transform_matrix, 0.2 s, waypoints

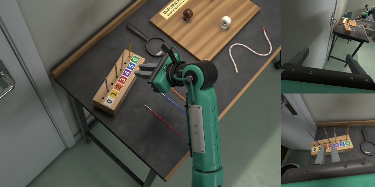R 322 -718 191, 76 19 -63, 22 -97 -2, 16. L 471 101 253, 25 -90 -35, -97 -26 -3, 110. Camera 48 -333 1083, 23 -34 -91, -74 -67 6
right matrix: 0.615 0.224 0.756 0.322 0.124 -0.974 0.189 -0.718 0.779 -0.022 -0.627 0.191; gripper: 0.016
left matrix: 0.066 -0.966 0.251 0.471 -0.347 -0.258 -0.902 0.101 0.936 -0.028 -0.352 0.253; gripper: 0.110

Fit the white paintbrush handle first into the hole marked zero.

right matrix: 0.632 0.207 0.746 0.331 0.127 -0.978 0.163 -0.739 0.764 -0.008 -0.645 0.176
left matrix: 0.065 -0.966 0.251 0.471 -0.346 -0.258 -0.902 0.102 0.936 -0.028 -0.351 0.253
